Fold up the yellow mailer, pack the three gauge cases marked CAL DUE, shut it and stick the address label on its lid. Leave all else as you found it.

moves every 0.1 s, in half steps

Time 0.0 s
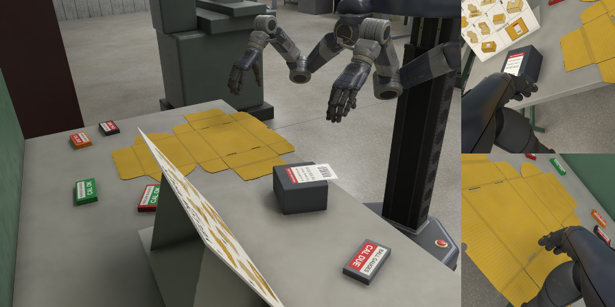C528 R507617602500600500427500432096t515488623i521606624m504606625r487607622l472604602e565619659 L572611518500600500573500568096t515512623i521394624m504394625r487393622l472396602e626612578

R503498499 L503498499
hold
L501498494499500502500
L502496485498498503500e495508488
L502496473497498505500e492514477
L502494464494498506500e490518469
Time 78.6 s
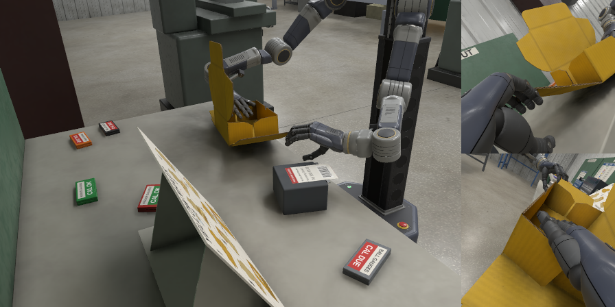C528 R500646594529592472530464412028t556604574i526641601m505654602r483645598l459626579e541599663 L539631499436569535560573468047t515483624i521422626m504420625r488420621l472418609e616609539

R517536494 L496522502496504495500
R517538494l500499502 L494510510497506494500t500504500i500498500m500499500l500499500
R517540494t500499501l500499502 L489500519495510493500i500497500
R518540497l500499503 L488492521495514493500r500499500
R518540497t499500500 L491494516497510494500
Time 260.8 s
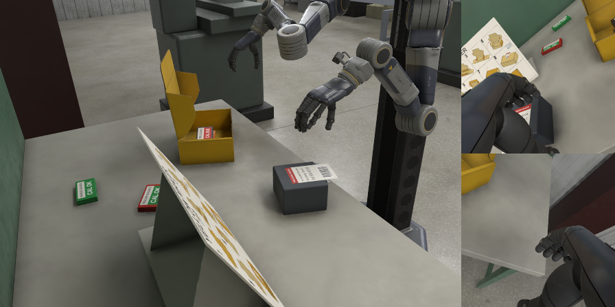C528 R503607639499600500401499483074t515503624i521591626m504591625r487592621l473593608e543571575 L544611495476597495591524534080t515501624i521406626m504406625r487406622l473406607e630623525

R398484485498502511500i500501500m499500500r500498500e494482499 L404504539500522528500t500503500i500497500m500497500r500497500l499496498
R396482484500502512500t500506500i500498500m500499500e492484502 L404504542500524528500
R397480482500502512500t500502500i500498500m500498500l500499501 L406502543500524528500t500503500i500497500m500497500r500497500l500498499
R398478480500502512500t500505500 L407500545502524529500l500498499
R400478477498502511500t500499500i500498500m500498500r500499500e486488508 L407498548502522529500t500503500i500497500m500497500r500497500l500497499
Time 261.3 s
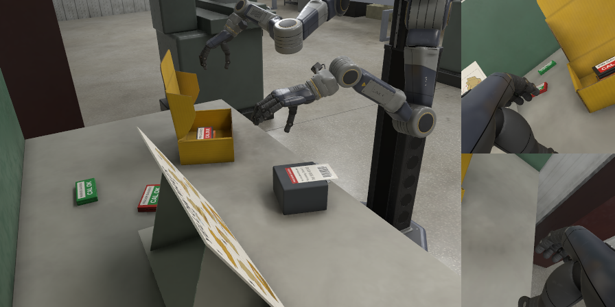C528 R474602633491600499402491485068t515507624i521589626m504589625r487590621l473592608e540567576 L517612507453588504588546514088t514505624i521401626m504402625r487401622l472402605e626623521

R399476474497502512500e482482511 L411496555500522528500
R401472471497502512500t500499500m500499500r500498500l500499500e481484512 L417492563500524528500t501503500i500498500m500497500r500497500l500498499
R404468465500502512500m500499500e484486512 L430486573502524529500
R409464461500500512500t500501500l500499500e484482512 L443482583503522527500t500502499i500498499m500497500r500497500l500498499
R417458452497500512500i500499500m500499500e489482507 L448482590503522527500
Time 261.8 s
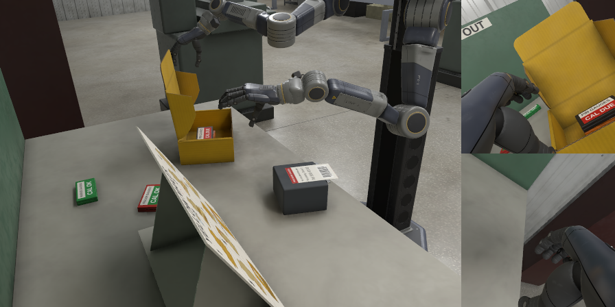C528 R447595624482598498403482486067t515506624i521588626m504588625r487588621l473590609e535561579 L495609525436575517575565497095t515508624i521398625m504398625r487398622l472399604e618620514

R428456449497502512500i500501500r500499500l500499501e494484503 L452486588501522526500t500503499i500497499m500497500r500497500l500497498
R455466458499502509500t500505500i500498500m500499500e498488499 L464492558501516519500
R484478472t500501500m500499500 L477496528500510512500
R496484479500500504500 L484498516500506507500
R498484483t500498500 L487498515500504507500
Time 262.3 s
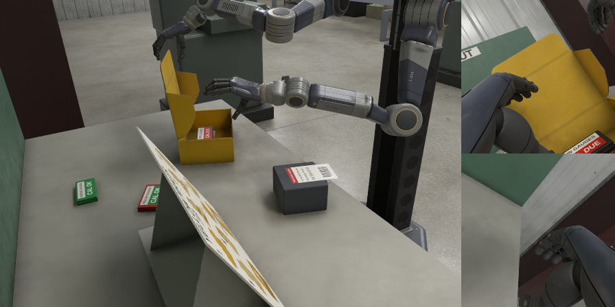C528 R436587613476597497404476487063t515509624i521586626m504587625r487587621l473589609e535558579 L484607539428565526564576488096t515511623i522395624m504395625r487395622l473400604e611616508

R497486485500500504500 L485498519500506507500
R496486484 L484498516500506507500e476470458
R495486481 L483492522502506508500e467454442
R496484479499500502500 L483486529502508508500e451420414
R499484478498502503500t500501500r500499500l500499500 L482500515t500501500i500499500m500498500r500499500l499496498e438386399
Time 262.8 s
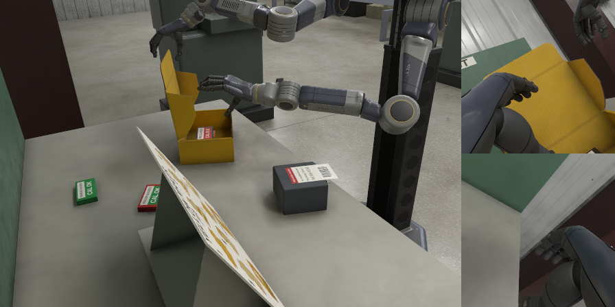C528 R434583608474596497404473487064t515508624i521586626m504587625r487587621l473589609e536557577 L479605545426559531557581485096t515511623i522395624m504395625r487395622l473400604e603605494

R507478467500502504500m500499500l499500500 L473514503500504504500e431384428
R516468452499500506500 L463510511499508509500e422400471
R521462440500500507500r500499500l500499500 L459502527499512513500e421422505
R532460433500502507500i500499500m500499500 L455500525499512513500
R545456422498502508500t500501500i500498500m500498500r500498500e565496456 L453500521500512512500
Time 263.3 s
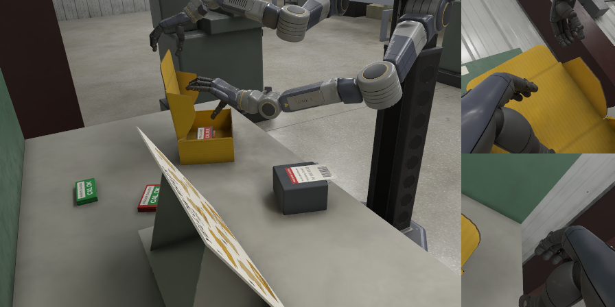C528 R438575594468595497406468488063t515508624i521586626m504586625r487586621l472587610e545556570 L468608549423552537549585480096t515512623i522394624m504394625r487394622l472396602e584581487

R552456414498500511500t500505500m500499500e571498458 L454500515501510510500
R554458411498500511500t500501500i500498500m500498500l500499500e572504463 L456500512502508508500
R549464408499502509500m500499500e568508470 L473500507501504505500
R538466406499502509500t500499500i500501500r500499500e556508479 L488498505
R518470402499500509500i500499500m500499500e537508489 L499500502499500502500
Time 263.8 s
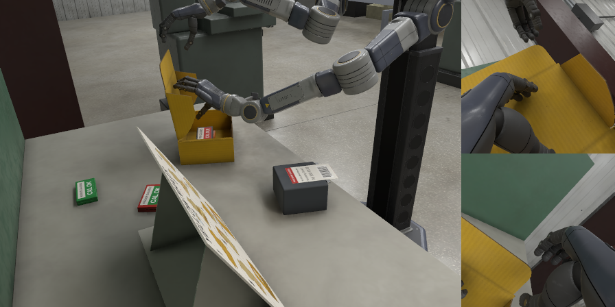C528 R451564569459591496409459490059t515510624i521584626m504584625r487584621l473586610e565557560 L458608551422547542542588478096t515512623i522394624m504394625r487394622l472396602e573576497

R497474401499500509500e511504497
R469480410498500508500e483500506
R445486424497502510500e453494514
R431496448498502508500
R427506470498500508500
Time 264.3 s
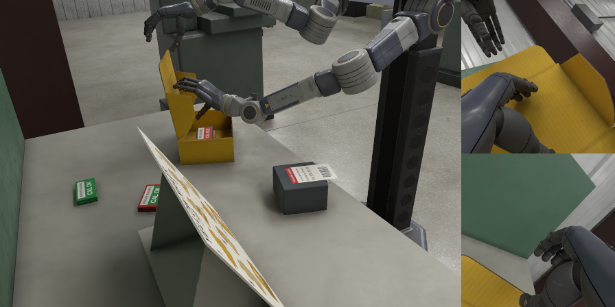C528 R441560546452588496413452491058t515510624i521583626m504583625r487584621l473586609e559557562 L458608551422547542541588478096t515512623i522394624m504394625r487394622l472396602e573576497

R437514489
R453518498
R475512504
R494504503
hold
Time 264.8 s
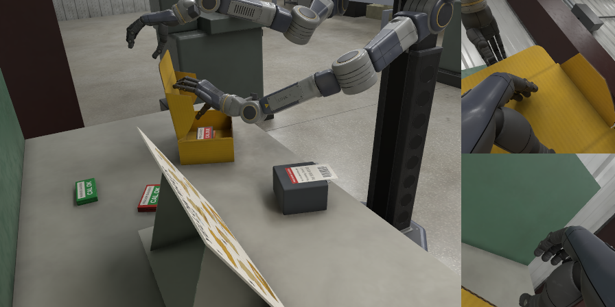C528 R429563544451587495414450492058t515510624i521583626m504583625r487584621l472586609e550557567 L458608551422547542541588478096t515512623i522394624m504394625r487394622l472396602e573576497

hold
hold
R509514508 L493500505500502500500
R521530512500502500500 L488500509
R532538509e530528488 L491498508500502500500
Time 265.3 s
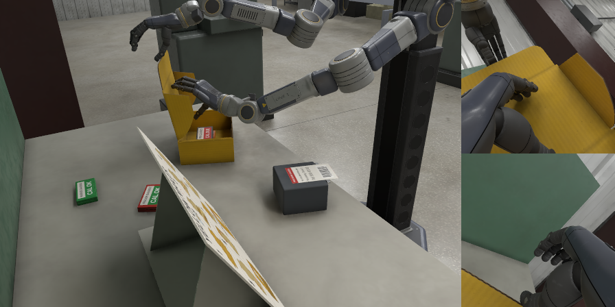C528 R432566546450586495414449492053t516515624i521583626m504583625r487584621l472586609e552560566 L456608552422546543541589477096t515512623i522394624m504394625r487394622l472396602e571575499

R537540508e538528487 Lr500499500
R537546503501502498500t499492500
R533552503t499486501
R529554503502502497500t499482501 L496508502
R526540503502504501500t499484500 L499512502
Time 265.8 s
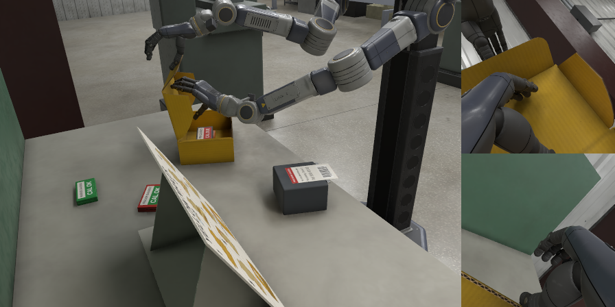C528 R441574546451587496413451494057t515511625i521583626m504583625r487584621l472586609e562566563 L456609552423547543541588477096t515512623i522394624m504394625r488392621l472396602e570575501

R530526504501504503500t499492499 L503514502
R533526503502504501500t500498500i500499500m500499500r500499500l500499500 L506516501
R527530502501502498500t499495500 L505520503r499504501
R520534502501500494500t499497500i500500499r500498500l500498500 L506520501r498506502
R515536502502500489500t500493500i500499500m500499500e508502498 L518516501r498507502
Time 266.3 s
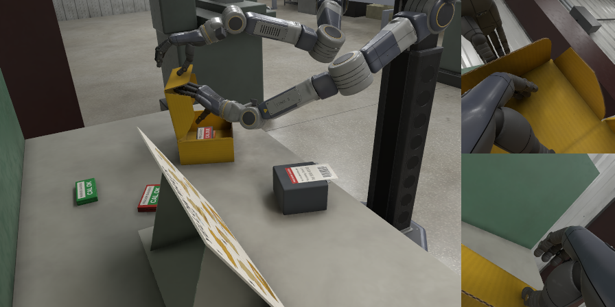C528 R448580547452588498412452496049t516519624i521582625m504582626r487582621l473584610e568572563 L458613552422546543540589477096t515512623i522394624m504394625r488392621l472396602e571578502

R513536501500500488500i500498500m500498500r500498500l500498500e506498497 L531508499r498506502
R513528501500500488500t499491501 L537498500r499501500
R513524501502500489500t499496501i500499500m500499500r500498500l500499500 L539494500r500498500
R515526502502500489500t500495501i500499500m500499500 L547488502e532502461
R515534502502500489500t500497501l500499500 L558480499e541502452
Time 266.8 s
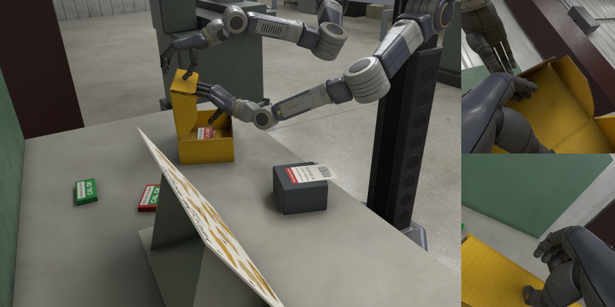C528 R452584547460592498408460496044t515522623i521580625m504580626r487580621l473582610e570570562 L469612553423547543541588477096t515512623i522394624m504397626r487393622l472396602e579580492

R518536501501500491500t500492501i500498500m500498500 L572472484m501496499
R522536501501500494500t500492501i500499500m500499500r500498500l500498500 L580464465501498498500t500499500i499501500m500497499r501500499
R532540500502500492500t500488502i500498500m500498500 L574464444500492493500
R541532501501500494500t500496501i500497500m500497500r500497500l500498500 L561474427498486483500t500498501i500502501r500501499l500501500e590500444
R546532504501500491500t500505500m500498500 L547482423500480477500i500501500m500502500e589520466
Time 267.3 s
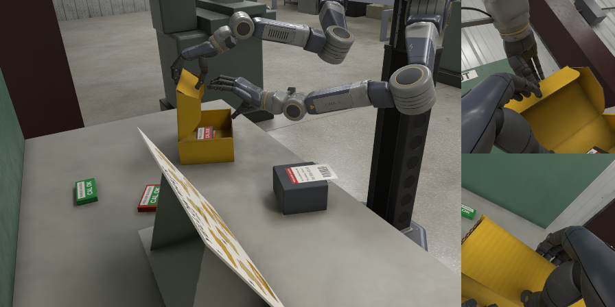C528 R460592546467594498406467495048t515515625i521577625m504577626r488578621l473580610e575573561 L488605538424554536550584481096t515511623i521396625m504394625r488395621l472397603e601582476

R545532503501500491500t501514498i500495499m500498499r500495500l500495500 L534486434498478476500t500498501i500502501m500503500r500503500l500502501
R535530504500500493500t502521496i500491499m500496499 L523490453498482480500m500503500l500503502e581624563
R529530503r500498500 L518494462499486486500e557618589
R526530503500500496500t501512497m500495499r500498500l500497500 L514500460497486485500l500500501e532580576
R526534503t500503500i500496500m500498500r500499500l500498500 L517500459498486483500t500498500i500502500r500503500l500501500
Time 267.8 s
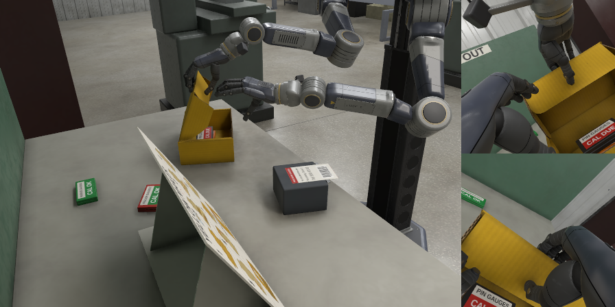C528 R469599547471596498405471495033t516527623i521575625m504575625r487575621l472574610e583577562 L494604524429567524566574489096t515509624i521398625m504397625r488397621l472399604e620607490

R531542502502500501500t500498500i500499500m500501500r500501500l500501500 L524500451499482481500t500491502i500503501m500503500
R536548502499500509500t500497501i500501500r500501500 L531500446499480478500t500495500i500503500m500505500r500504500l500502501
R536550502500500516500l500502500e552556530 L531502451498482480500t500493501i500503500m500502500
R527538502500502521500e545554533 L530502457498484483500t500503499i500499499m500501500l499500500
R512518503499502513500e525530521 L530504464499486486500t500499499i500503499m500504500r500504500
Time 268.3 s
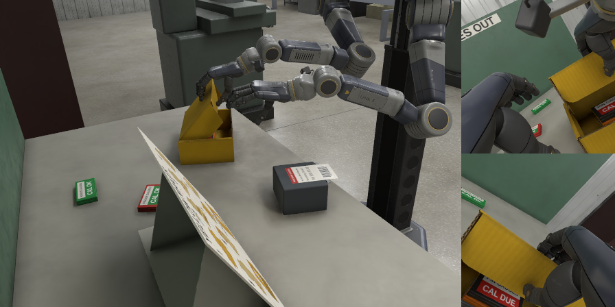C528 R476607547458591498409458496040t515523624i521578625m504577625r487576621l472576610e594589568 L503605510439578513579561501087t515503625i521401625m504401625r488402621l472405607e624613498

Ri500498500 L530506469499486486500t500498499i500504500m500505500r500506500l500502501
Rr500499500 L528506472499488486500t500496500i500505500m500505500
Rt500502499 L525504473500490488500t500496500i500505500m500505500r500504500l500501501
Ri500498499 L518502481499492490500t500491500i500505500m500503500
Rt500503499m500499500 L512502491t500499500i500501500m500501500
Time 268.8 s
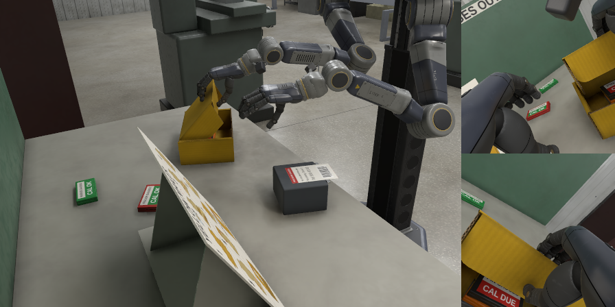C528 R476607547458591498410457496040t515522623i521577625m504577625r487576621l472576610e595590569 L509606503447584507585552509071t515495624i521410625m504408625r488409621l472407608e627614499

L505500499499498497500t500501500i500501500m500501500
R501504503t500500501i500499501m500500501r500497500l500499500
Rt500504500i500498500m500499500 Lt500501500
Rt500505500i500497500r500499500
Ri500497500m500498500l500498500
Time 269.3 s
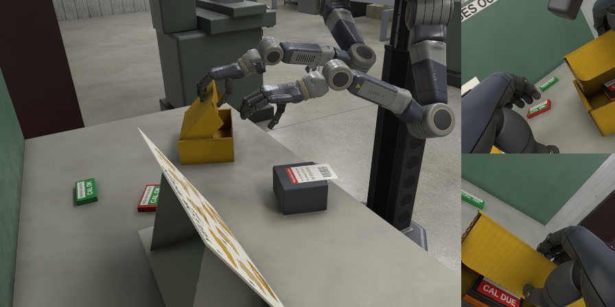C528 R476607547458591498410458496039t515523624i521576625m504577625r487575622l472575610e595590569 L510606502447585507585552510073t515497624i521410625m504409625r488409621l472407608e627614499

Li500499500
Rt500502500i500498500m500499500 L500500504
Rt500501500i500499500
hold
Rt499500500i500499500m500501500
Ri499500500
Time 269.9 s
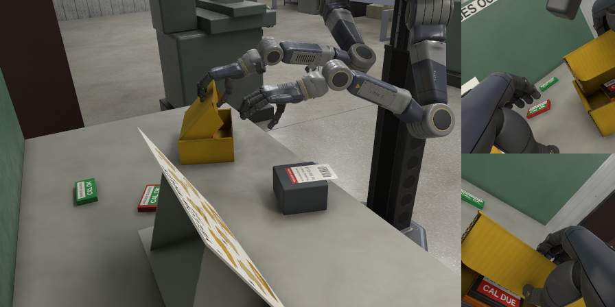C528 R476607547457590498410457496040t515522624i521576625m504577625r487575622l473573610e595590569 L510607503447585507585552510073t515497624i521409625m504409625r488409621l472407608e627614499

Ri500501500
Rt500499500
R502510504500500504500t501500500i500499500
R514522504499500518500t500501500i500499500
R523534504499500530500m500499500
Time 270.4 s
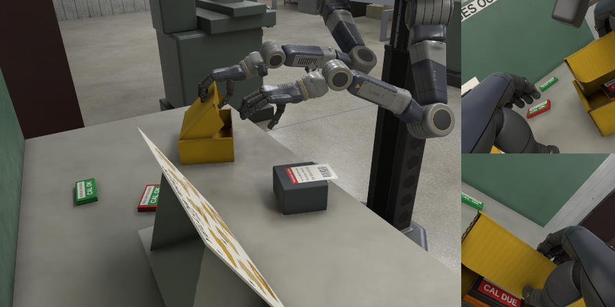C528 R477609547452588498412452496042t515520624i521577625m504577625r487575621l473573610e598594572 L510607503447585507585552510073t515497624i521409625m504409625r488409621l472407608e627614499

R523540504499500534500t500507499i500497500m500498500 L501498503
R523540504499500534500
R524538502499500534500t500507499i500496499
R521530503498498524500i500495499m500497499
R517516503496498507500e506516526
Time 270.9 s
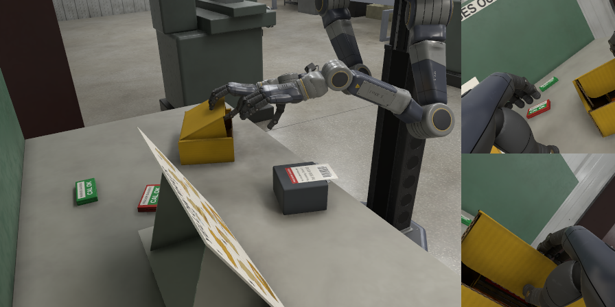C528 R482618547429570496430429496041t515522624i521577625m504578626r487576622l473573610e602613595 L509607503448585507585552510073t515497624i521409625m504409625r488409621l472407608e627614499

R512506503496498491500t500503500i500497500m500498500r500499500e515490486
R511502504496496484500t500501500i500500501m500500501r500499500
R510500503497496482500t500499500i500502500m500502500r500502500l500502500
R510500503497496482500t500499500i500502500m500502500r500503500l500503500
R510500503496496479500t500501499i500499499m500499499r500500499l500501500
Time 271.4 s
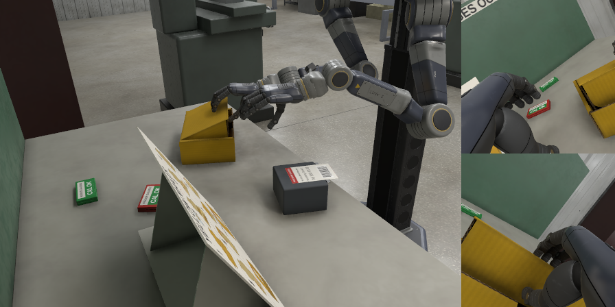C528 R485619547439579492421439496049t515518625i521581626m504582626r487579622l473575610e606608589 L510607503447585507585552510073t515497624i521409625m504409625r488409621l472407608e627615499

R509500505497498473500t500501500i500499500m500499500r500500499l500502500
R510500503501500466500t500492500i500506500m500505499r500506500l500509500e494452446
R510502503502500464500t500490500i500508500m500506499r500508500e486450444
R508504502500500463500i500508500m500506499r500507500l500510499
R507506504500500463500i500506499m500503499l500504500
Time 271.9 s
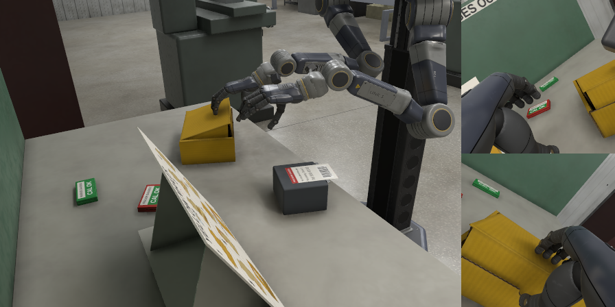C528 R489620548465593491406465495066t515509624i521589626m504590625r487587621l473585609e605597576 L510607503447585507585552510073t515497624i521409625m504409625r488409621l472407608e627615499

R505508503501500462500t500496500i500504500m500504500r500503500l500504500
R505512503501500462500i500499500m500502500
R505516503500500468500t500497500m500502500l500504499
R503522502501500475500
R503522502501500482500m500499500
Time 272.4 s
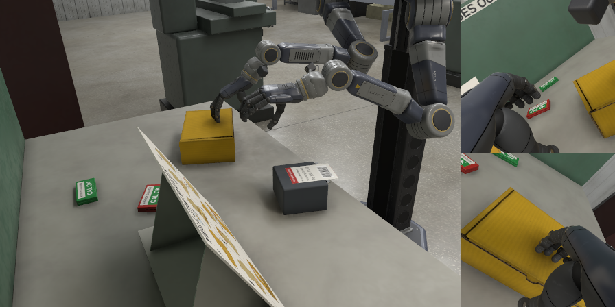C528 R491625548496600493400495495074t515504624i521590625m504595625r487590621l472591608e595586567 L510607503447585507585552510073t515497624i521409625m504409625r488409621l472407608e627615499

R501514503501500491500m500497500
R502512504500500496500
Rm500496502
R502502504m500495502
R502484504m500494502
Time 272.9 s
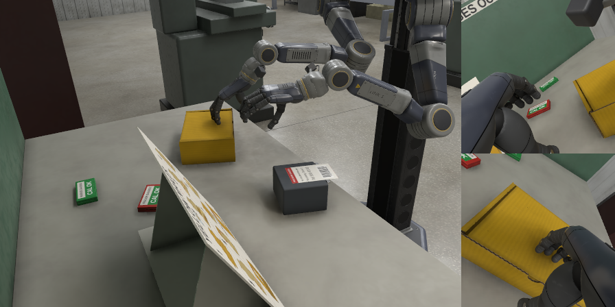C528 R491625548499600493400498495074t515504624i521590625m504596625r487590621l472592608e594586566 L510607503447585507585552510073t515497624i521409625m504409625r488409621l472407608e627615499

R501466503m500493502e492472486
R501450503m500497500
R502454504
R501474503
R499490502m500501500
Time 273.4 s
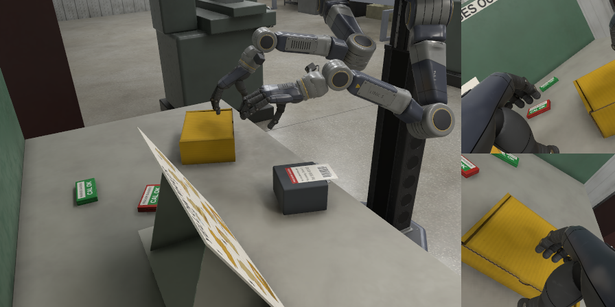C528 R491616548500600493400500495071t515504624i521590625m504589625r487590621l472592608e593580563 L510607503447585507585552510073t515497624i521409625m504409625r488409621l472407608e627614499

hold
hold
hold
L519496495499502502500r500501500l500501500
L540492484498504503500t500494500i500503500m500502500r500503500l500503501
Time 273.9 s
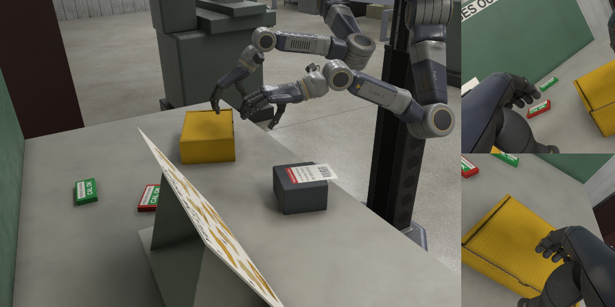C528 R491616548500600493400500495071t515504624i521590625m504590626r487590621l472592608e593580563 L511606502447585507585552509073t515497624i521409625m504409625r488409621l472408608e628615500

L563490472496504502500t500497500m500503500
L583488460495506504500t500493500i500504500r500505500l500504501e561510522
L593488455495508504500t500482499i500510500m500506500e566510529
L597490452495508504500t500496500i500505500r500505500l500504500e558508536
L597490452495508504500m500505500e550506538
